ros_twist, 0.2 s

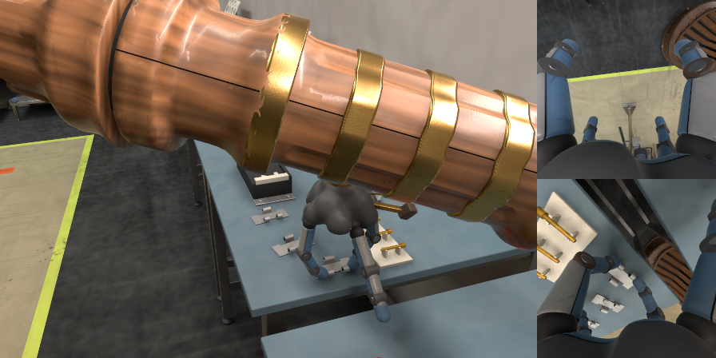R 529 -293 21, 1 0 -100, -82 57 -1, 40, tips 0 -29 179, 146 0 157, 0 31 179, -146 0 157. L 503 522 258, 0 0 -100, 0 -100 0, 195, tips 0 110 179, 110 0 179, 0 -110 179, -110 0 179. Base. Camera -27 -573 521, 70 55 -46, 60 -80 -4

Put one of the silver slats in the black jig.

right_twist: {linear: {x: 0.000, y: 0.000, z: 0.000}, angular: {x: 0.00, y: 0.00, z: 0.00}}
right_gripper: {position: 0.024}
right_thumb: {thumb_x: 0.000, thumb_y: 0.003, thumb_z: -0.011}
right_index: {index_x: -0.005, index_y: 0.000, index_z: 0.009}
right_middle: {middle_x: 0.000, middle_y: -0.023, middle_z: -0.009}
right_ring: {ring_x: 0.005, ring_y: 0.000, ring_z: 0.009}
left_twist: {linear: {x: 0.000, y: 0.000, z: 0.000}, angular: {x: 0.00, y: 0.00, z: 0.00}}
left_gripper: {position: 0.195}
left_thumb: {thumb_x: 0.000, thumb_y: 0.000, thumb_z: 0.000}
left_index: {index_x: 0.000, index_y: 0.000, index_z: 0.000}
left_middle: {middle_x: 0.000, middle_y: 0.000, middle_z: 0.000}
left_ring: {ring_x: 0.000, ring_y: 0.000, ring_z: 0.000}
cmd_vel: {linear: {x: 0.000, y: 0.000}, angular: {z: 0.00}}
